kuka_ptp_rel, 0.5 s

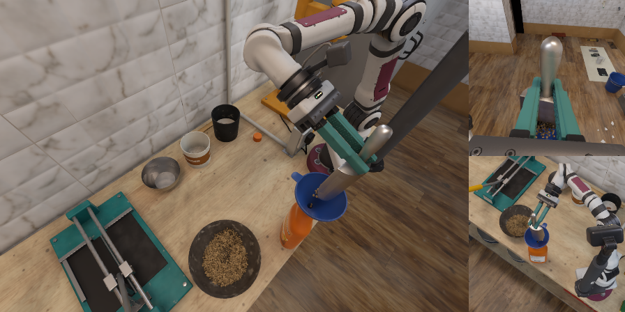R joints -23 13 85 7 139 21, 186 297 466, -67 61 -42, 69 72 -4, 17. Camera 398 493 749, -1 -58 -81, -100 0 2

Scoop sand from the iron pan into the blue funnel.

PTP_REL {A1 1.08, A2 -0.29, A3 0.61, A4 -0.79, A5 1.18, A6 -1.87}
GRIP(0.4)
